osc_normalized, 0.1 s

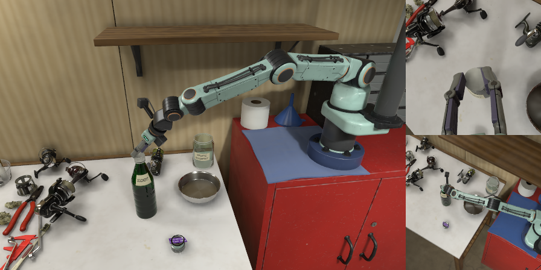R 630 21 243, 50 -38 -78, -62 -79 -1, 24. Camera 544 698 661, -12 -86 -49, -99 14 0

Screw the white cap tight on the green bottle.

[0.000, 0.000, 0.000, 0.000, 0.000, -0.079, 0.52]
